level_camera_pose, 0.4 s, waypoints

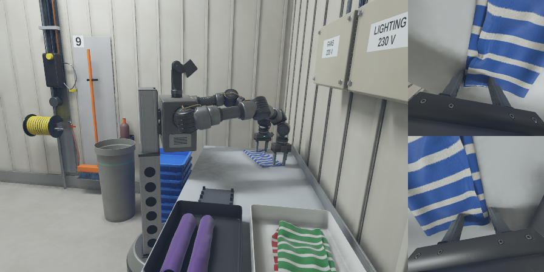R 460 544 1482, -5 100 -1, 98 5 21, 56. L 403 544 1722, -5 100 -1, -97 -5 -22, 56. Base. Camera 558, 0 25 97, 100 -1 0
R615636620495600499598505521056 L601636680495600499403495478056 B500500500

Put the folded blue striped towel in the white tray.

R615637620495600499598505521050 L601637680495600499403495478050
